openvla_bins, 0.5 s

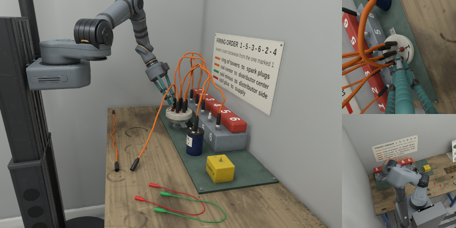R 7 -64 1187, 47 88 2, -81 45 -38, 20. Base. Camera 515, 3 -93 -37

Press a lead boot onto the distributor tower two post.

128 128 128 129 128 128 70 128 128 128
